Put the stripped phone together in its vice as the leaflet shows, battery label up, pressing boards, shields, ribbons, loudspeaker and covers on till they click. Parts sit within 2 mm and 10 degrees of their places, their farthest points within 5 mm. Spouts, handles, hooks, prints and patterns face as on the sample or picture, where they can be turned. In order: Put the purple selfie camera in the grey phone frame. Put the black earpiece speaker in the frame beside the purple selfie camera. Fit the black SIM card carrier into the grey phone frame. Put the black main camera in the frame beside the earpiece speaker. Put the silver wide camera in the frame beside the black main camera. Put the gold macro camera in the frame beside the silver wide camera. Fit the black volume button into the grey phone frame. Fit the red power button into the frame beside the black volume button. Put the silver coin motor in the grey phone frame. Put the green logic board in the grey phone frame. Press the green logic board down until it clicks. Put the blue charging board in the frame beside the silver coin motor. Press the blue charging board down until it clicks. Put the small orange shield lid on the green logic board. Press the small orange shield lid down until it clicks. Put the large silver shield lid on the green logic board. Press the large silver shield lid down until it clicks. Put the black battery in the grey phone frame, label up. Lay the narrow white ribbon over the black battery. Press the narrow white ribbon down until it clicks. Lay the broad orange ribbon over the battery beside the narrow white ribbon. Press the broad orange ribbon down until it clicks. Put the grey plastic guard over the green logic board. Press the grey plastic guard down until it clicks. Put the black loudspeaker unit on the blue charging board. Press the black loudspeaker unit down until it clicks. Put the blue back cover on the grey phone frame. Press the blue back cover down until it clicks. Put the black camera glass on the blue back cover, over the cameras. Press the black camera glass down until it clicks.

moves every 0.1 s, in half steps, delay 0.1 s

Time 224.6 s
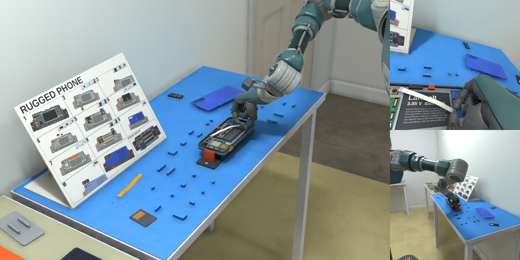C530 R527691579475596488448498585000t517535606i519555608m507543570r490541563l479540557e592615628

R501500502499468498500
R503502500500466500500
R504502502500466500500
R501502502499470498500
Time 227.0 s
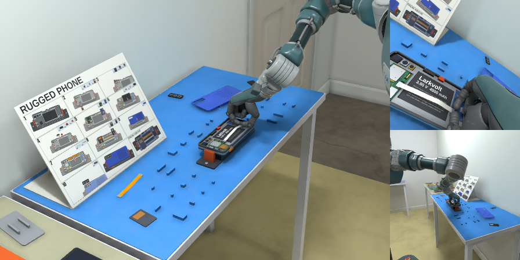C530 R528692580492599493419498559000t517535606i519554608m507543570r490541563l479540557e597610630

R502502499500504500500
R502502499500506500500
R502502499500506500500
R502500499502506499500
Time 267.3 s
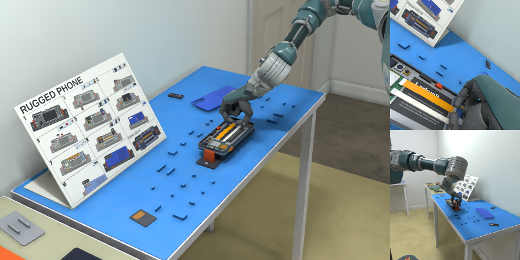C530 R524691582494600496418498557002t518534606i518558607m506544568r490541560l479540555e597612629

hold
Ri500499500
Rt499500500i500501500
Rt500499500
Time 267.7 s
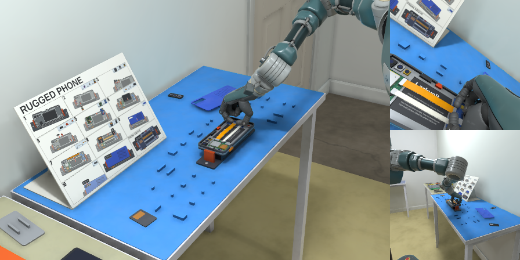C530 R524691582494600496418497557002t518534606i518558607m506544568r490541560l479540555e597612629

Rt500498500i500502500
Rt500497500i499503500
hold
hold
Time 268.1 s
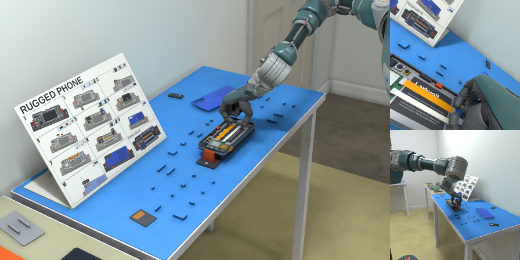C530 R524692582494600496418497557003t518533605i518559606m506544568r490541560l479540555e597612629

Rt500497501i499503501
hold
Ri499503501
hold
Rt500497501
Ri500501502
R500494493501500502500t501497502
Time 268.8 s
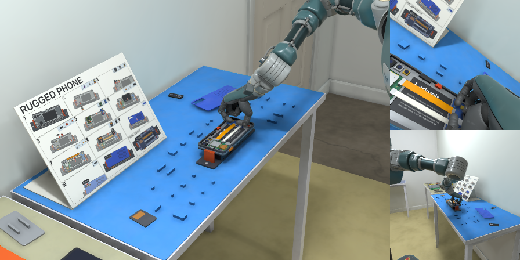C530 R524692583494600496418497557006t518532605i518562607m506544568r490541560l479540555e597612629

R497478485503500505500i500501501
R492470471509500509500t500497502i500499500
R486472456514500512500i500499499
R482478447518500515500t500496501i500499499
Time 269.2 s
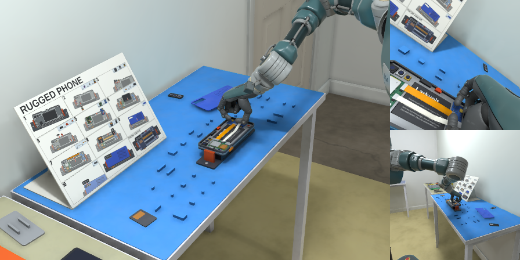C530 R523688581491600499418493557006t518532606i518562608m506544568r490541560l479540555e595612629

R481480449519500516500t500501499i500500499m500500503r500500502l500500502
R488486462514500512500t500503499i500501500m500500504
R495494479m500500502
Rm500500502r500500502l500500502
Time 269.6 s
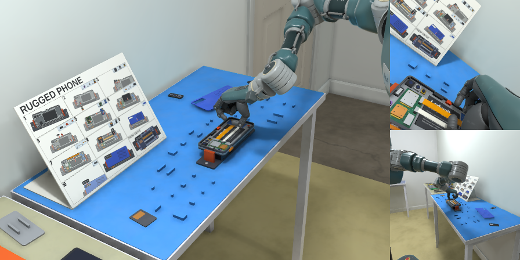C530 R519683571481598511420478556007t518530606i518562607m506544570r490541562l478540556e583617624

Rm500500502
Rr500500502
Rt503501501i499503502m500500502
Rt523513502i498522510m499502517r500497505l500500501
Rt541530495i501552507m498525545r498506533l500499516
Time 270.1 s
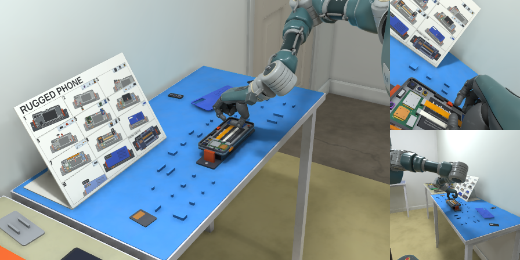C530 R518683571481597511420478556006t519532606i518563608m506543573r490541564l478540558e583618623

Rt542546482i506567491m497577545r495547554l493519541
Rt521552470i509550484m499603510r490592534l482562538
Rt498544471i508524486m500580482r494590501l481580508
Rt486528481i505509492r499553481l486557487
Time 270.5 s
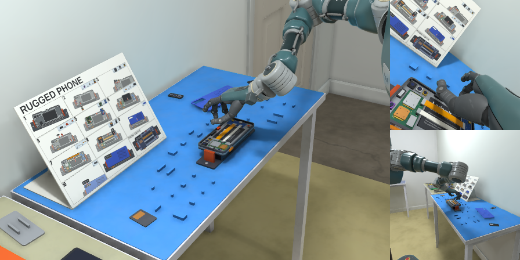C530 R518683571481597511420478556032t568577592i522632607m503617625r484587621l471562602e583618623

Rt492510492i501501500m501508493r501514491l496521487
Rt496495505i494479517m500481513r501495504l499502498
Rt495478512i490446528m499432520r503452517l503479512
Rt485464513i493422520m501402488r506413494l512443510
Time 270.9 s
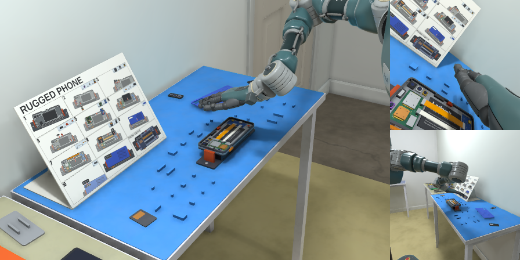C530 R518683571481597511420478556024t557602575i524635607m504647609r483636606l458618590e583618623

Rt473456503i498433506m502422458r506419460l518426479
Rt473463497i500462497m504464453r504456450l514447461
Rt481476496i500486497r502489471l509481466
Rt492491497i500495499l503498486
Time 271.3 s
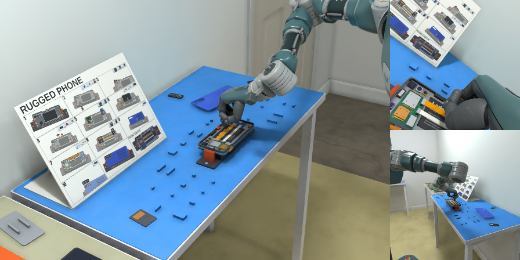C530 R518683571481597511420478556000t532556585i517553626m506545582r489542579l475540577e583618623

Rt496497496r500500494l501500494
R502508499501500502500t498499497i500498499l500500496
R500520500t498499498i500498500e495502496
R500526500i500499500
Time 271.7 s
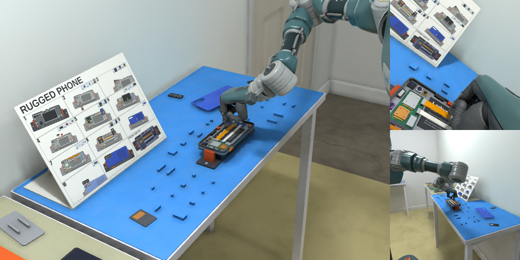C530 R518684571480597511420477556000t522545581i517548624m506544574r490540567l478538561e583618623

R502524499
R502522499
R503528498i500501500
R503534498
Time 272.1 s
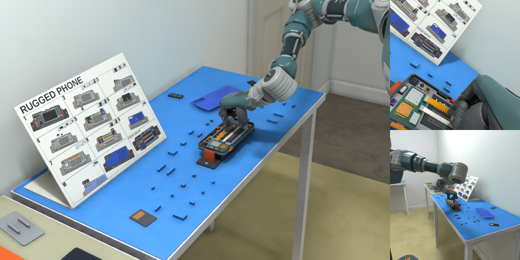C530 R518687571479597512421476556000t521544580i517547624m506544574r490540566l477538560e582619623

R504538499
R505538497i500500501
Ri500501501
R505540497i500500501
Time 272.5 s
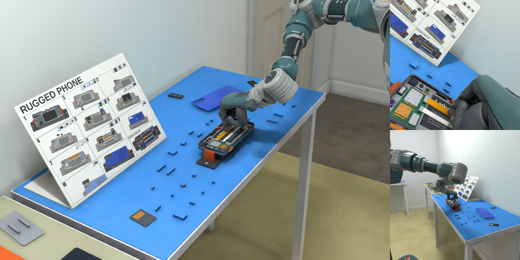C530 R518687571477597512421474556000t521544580i517546624m506544574r490540566l477538560e582620623

Ri500503501
R503528498
R503508498
R502490499i499504501
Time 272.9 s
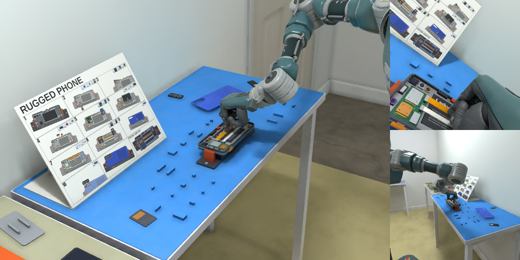C530 R518687571478597512421475556000t521544580i517547624m506544574r490540566l477538560e582620623

R500478497i499503501
R500474497i499502500
Ri500501500
R502496499i500499500
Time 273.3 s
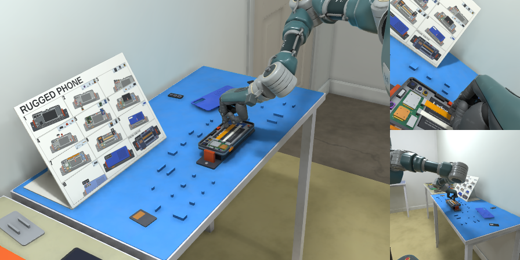C530 R518684571480597511420477556000t521544580i517549625m506544574r490540566l477538560e583618623

Ri501497499
Ri500498499
Ri500499500
hold
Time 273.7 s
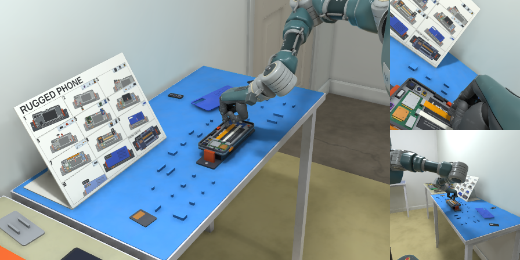C530 R518683571480597511420477556000t521544580i517547624m506544574r490540566l477538560e583618623

Rt499500508i499508503
Rt498491529i498527504
Rt496467542i497544502l501500500
Rt495450532i499543499l501501500
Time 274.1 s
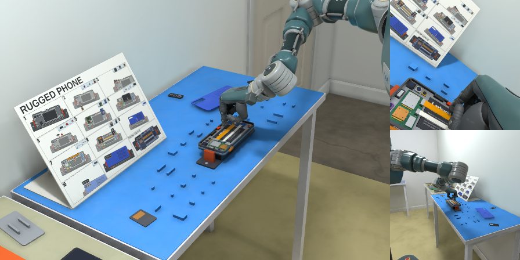C530 R518683571480597511420477556000t520541601i516563628m506544574r490540566l477538560e583618623

Rt496456513i500534495
Rt498474500
Rt499485497
Rt499484496l501500500
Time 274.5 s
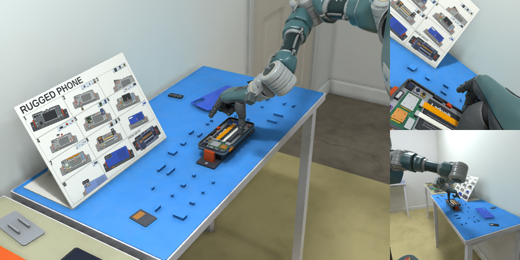C530 R518683571479597512420477556058t516500626i515603625m506544574r490540566l478539560e583618623

Rt499482495
Rt499486497i500499501
R502490482500494497500t499500499i500493501e488488496
R492472464499488496500t499505498i500488501
R468468444499476496500t500509498i500487496
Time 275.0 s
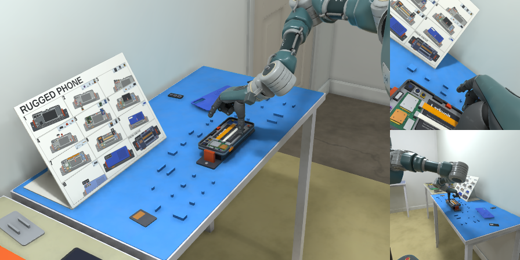C530 R518683571480597512420477555062t515495625i515600625m506544574r490540566l479539560e582617623

R451484427498464494500t500509493i500489491
R440494415497454492500t500510487i500489484
R441498412497452492500t501510485i501490487
R441500412498450494500t500504491i500496492e451488469
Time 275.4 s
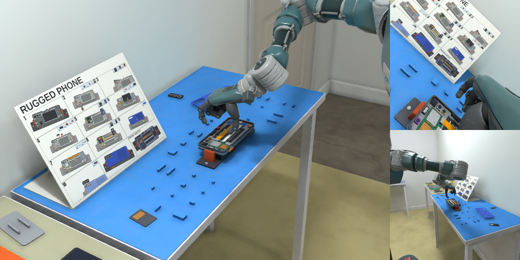C530 R509678556482598506408481534038t515510618i515582616m506544574r490540566l479539560e574616619

R441500412498450494500t500502496i500501500e449484465
R439500413498452494500t500506499i500496500m500500498r500500499l500500499e449486463
R441502412498452494500t500503498i500498499m500500499r500500501l500499500e449492455
R441500412500450493500t500504499i501496498r500500499l500500499e448484454
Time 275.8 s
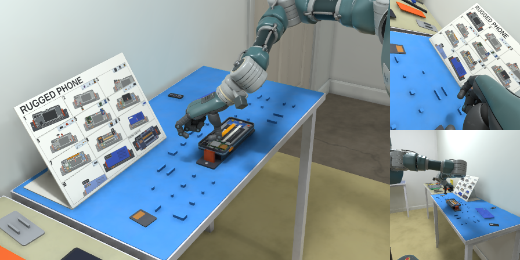C530 R496678538486599500401486500030t516516608i516578609m506544574r490540566l479539560e563613611

R441500412500450493500t500499498i500501499m500500501r499500500e445480446
R439500413501452494500r500500501l500501500e443478437
R439500411501452494500r500500501l500500501
R439500411504450495500t500499500
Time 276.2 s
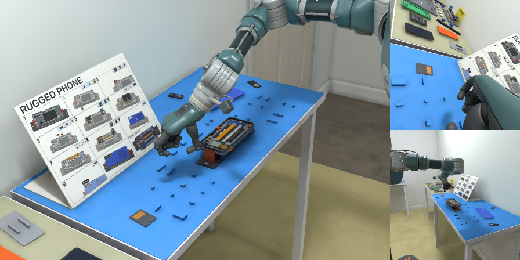C530 R483678519492600497407492464027t516518606i516576607m506544574r490540566l478539559e551610599

R441502412504450495500
R442510414502454496500
R444526417502458496500
R458554434502468499500
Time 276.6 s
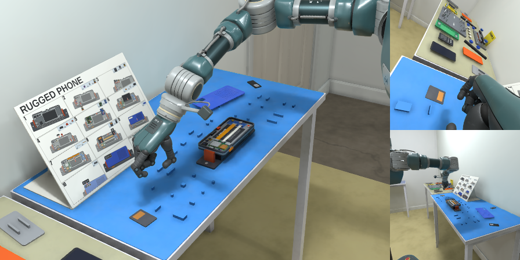C530 R470678501497600498425497434028t516517606i516576607m506544574r490540566l478539560e539608580

R474580457500482500500
R487588478e501560446
R494576487e502546457
R497548492501500502500e503526473
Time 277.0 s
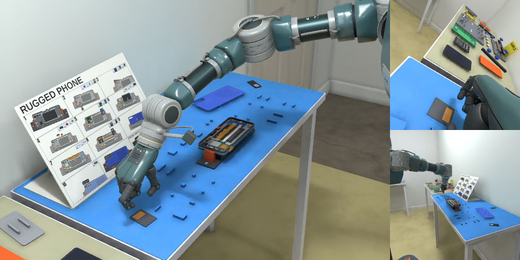C530 R463692491499600498436498423028t516517607i516576607m506544574r490540566l478539560e536621564

R500522497
R502504499
hold
hold
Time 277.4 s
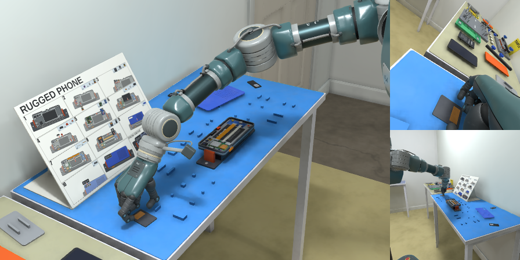C530 R463698490499600499436498423028t516517607i516576607m506544574r490540566l478539560e537624560

hold
hold
R503498500
hold
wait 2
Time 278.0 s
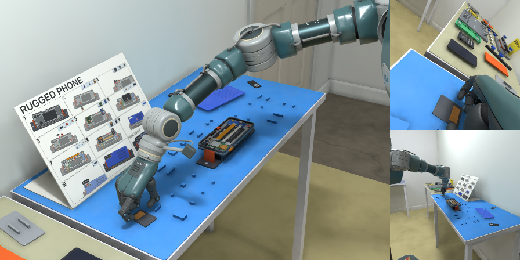C530 R463698490499600499436498424028t516517607i516576607m506544574r490540566l478539560e537624561

R500508497
R502514496502500499500
R503518498
R502518499
R503514500
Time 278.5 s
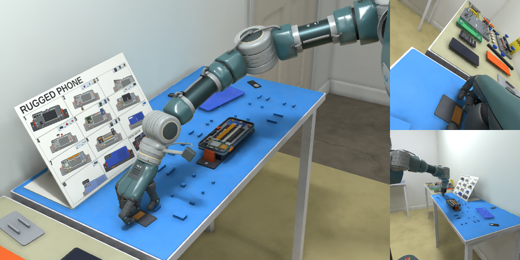C530 R463700490499600499436499423028t516517607i516576607m506544574r490540566l478539560e537625559

hold
hold
Rt501503500i500498501
Rt501505500i500495501
hold
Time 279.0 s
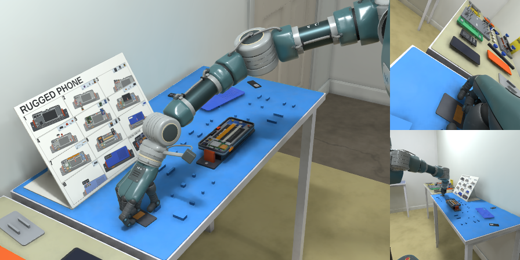C530 R463701490499600499436499424027t516518606i516576607m506544574r490540566l478539560e537626559

R503506500i501495500
Ri500495500
Rt500500499i501497499r500500499l501500499
Rt500505498i501494498m500500497r500500497l501500497
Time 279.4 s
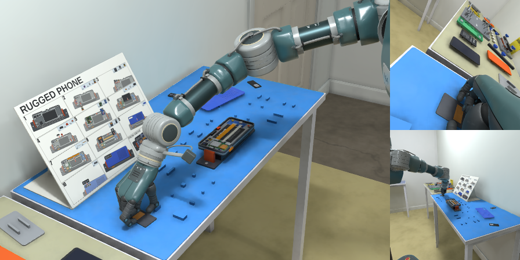C530 R463701489499600499436499424022t517521607i517571607m506544574r490540566l478539560e537626559

Rt500509498i501492497
Rt500508498m500500497r500500497l501500497
Rt500509498i501490498m500500497r500500497l501500497
Ri502490497m500500497r500500497
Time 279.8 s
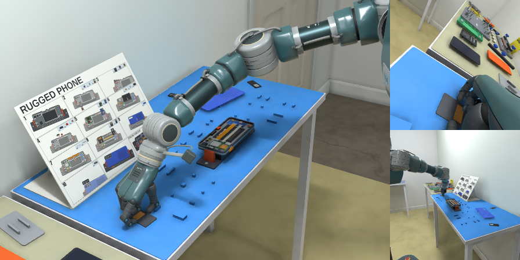C530 R463701489499600499436499424022t517521606i517572607m506544571r490540563l479539556e537626559

Rm500500497r500500497l500500498
hold
R503500500i501490497m500500497r500501497l500501498
R504474502
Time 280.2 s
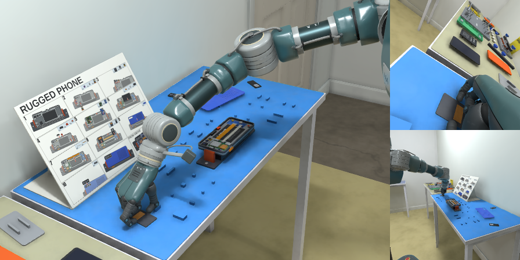C530 R463701489499600499436499424022t517521607i517571607m506544567r490540559l479539554e537626559

R506440505t501510497m500500497l500501498
R513414518
R526412533498498501500m500501498r499501499l500501499e504436571
R545440557500496500500e517446591
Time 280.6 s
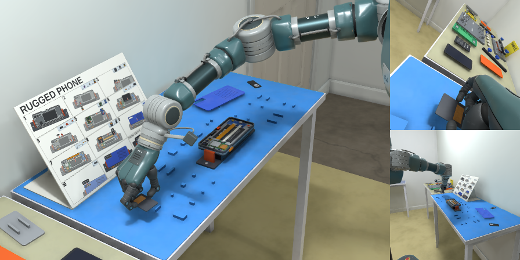C530 R465688492499600499436499423022t517521607i517571608m506544564r490541557l479541552e536619565

R560472578500496500500e530468601
R569496588499496498500r500501499e542484605
R569500588499496498500e546482597
R569502588500496497500
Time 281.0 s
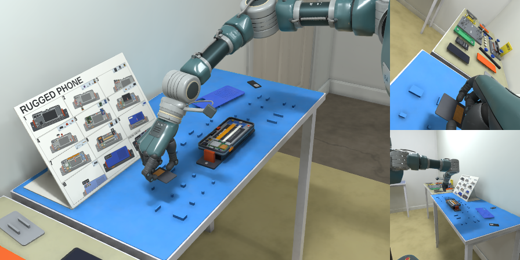C530 R477682509499600499438498422022t517521607i517571608m506545563r490542556l478541551e542611586

R568502589502496499500
R569502588500494500500
R570504585499494498500
R568502586500496497500e575492572
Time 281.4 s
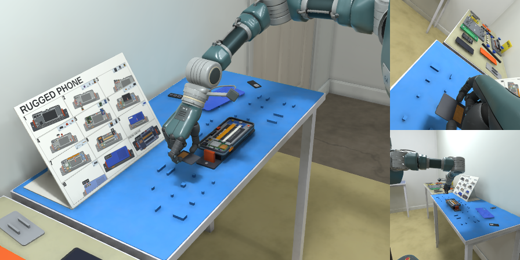C530 R491682528498600499441498420022t517521607i517571608m506545563r490542556l478541551e555609605

R567502588502496499500e578490565
R568504586500496500500e585492562
R566514583499496498500
R552528564
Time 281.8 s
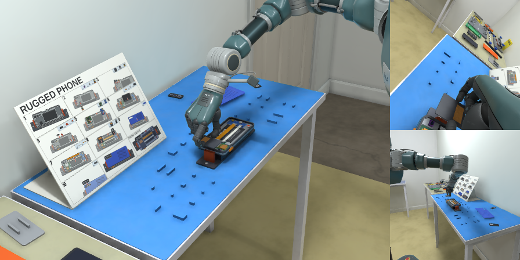C530 R505683547498600499443498418022t517521607i517571608m506545563r490542556l478541551e572607619

R534540542502498499500
R518530519
R506512505
hold
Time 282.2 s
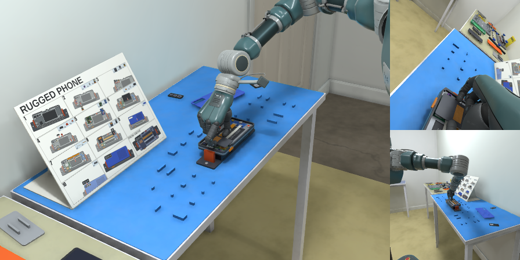C530 R511689555499600499444499417022t517521607i517571608m506545563r490542556l478541551e582609624

hold
hold
R499502498500498500500
R497506500499496498500
R499508498
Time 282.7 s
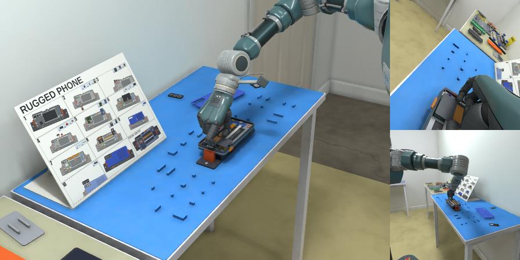C530 R511689555499600499444499417022t517521607i517571608m506545563r490542556l478541551e581609624

R502508499
R503506498
hold
R502502499
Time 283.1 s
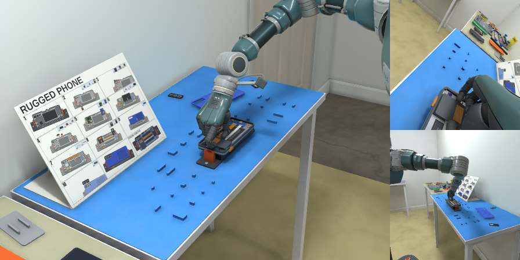C530 R511690555500600498445499416022t517521607i517571608m506545563r490542556l478541551e581610624

R502502499
hold
hold
Rt500505498i501495498
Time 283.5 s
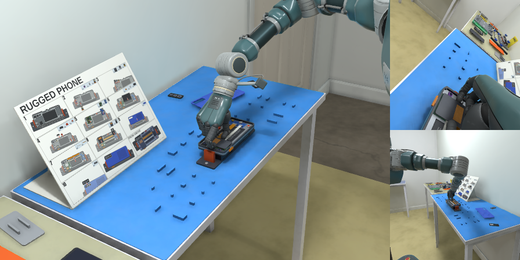C530 R511691555500600498445499416022t517521607i517571608m506545563r490542556l478541551e581610624

Rt499500500i500499500
Rt500499500i500501500
Rt500498500i500502500
Rt500497500i500503500
Rt500498500i500503500m500499505r500500503l500500503
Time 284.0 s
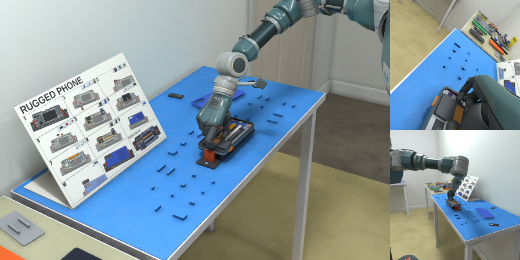C530 R511691555500600498445499416024t517520607i517572608m506545563r490542556l478541551e581610624

Rm500498507r500499504l500499503
Rm500499507r500498507l501498506
R502492499m500500505
R503478498497500502500i499501500
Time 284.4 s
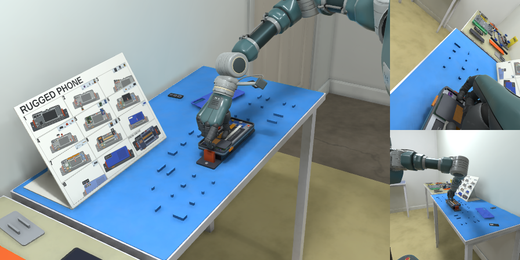C530 R511691555500600499445499416026t517518607i517575608m506543570r490541561l478540555e581610624

R504470499490500507500m500500502r500500502l500500502
R510472503482500513500
R511478505479500515500t499501500m500500501
R509482506479500515500m500500501r500500501
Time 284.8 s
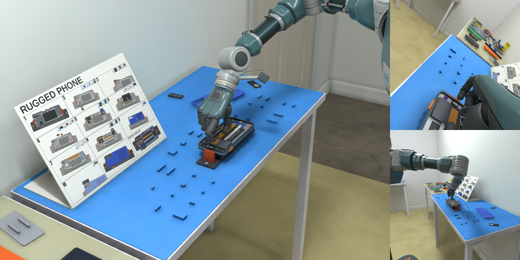C530 R511685555495600492446490417026t517518607i516575608m506543573r490540565l479539559e586610626

R507488503484500512500l500500501
hold
hold
hold
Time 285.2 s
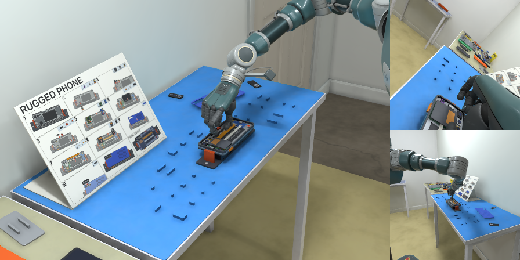C530 R513682556487597480447477419026t516519607i516575608m506543574r490540566l478539560e592611628

hold
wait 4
Rt504502501i500503502m500500502
Rt523513503i500518507m499503518r500499505l501500501
Rt544532498i503543504m498528545r498509535l500500516
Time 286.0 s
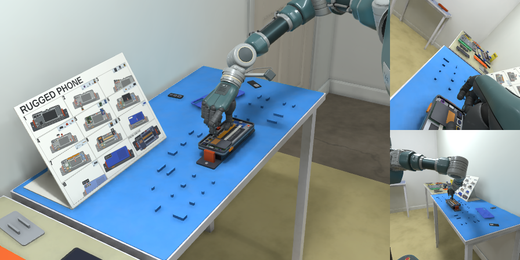C530 R512683556488597480447477418025t519520608i516578609m506543576r490540566l478539560e592611628

Rt546551484i505553494m498579543r494551554l492522540
Rt526560470i508540487m499598512r493595530l482564536
Rt496555467i508521488m500578480r494587498l482576510
Rt490533478i506511490r499548482l489558484
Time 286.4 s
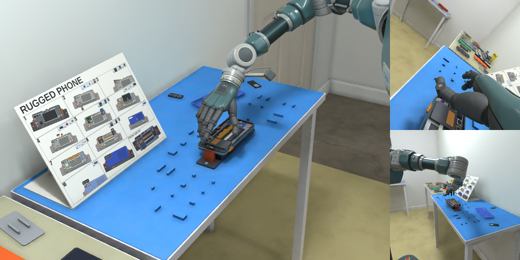C530 R512683556488597480447477418039t572579589i522635605m504632619r483612619l466582606e592611628

Rt493512492i502502498m500510491l497523485
Rt498494505i494479517m500480514r501494504
Rt493478514i490445529m500431520r502454517l501484510
Rt481465513i493420521m501401488r505413495l510441512
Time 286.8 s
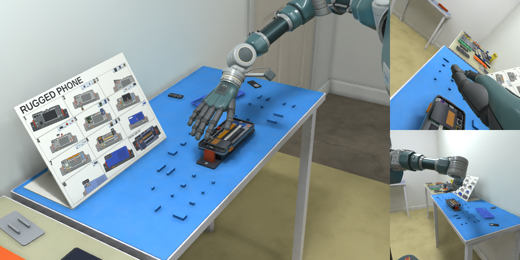C530 R512682556488597480447477418021t560597579i522628612m504637615r483632609l460619589e592611628

Rt469458502i498432506m502422458r506418458l517423483
Rt470465493i501461497m501465457r506454451l514443460
Rt481478493i500487497l510480466
Rt492491498m501498493l503498486
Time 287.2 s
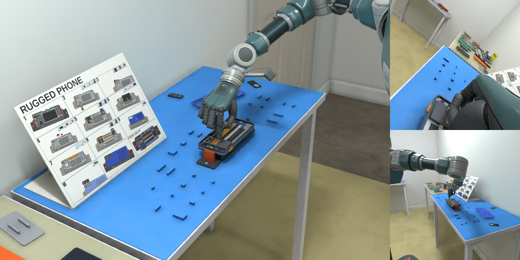C530 R512683556488597480447477419000t528550584i517552626m506544581r490540574l477539569e592611628

Rt498498499i500497499m501499495r500500494l501500495
R500508497t498498498i500498499l500500496
R500520497501500502500
R500526497i500499500
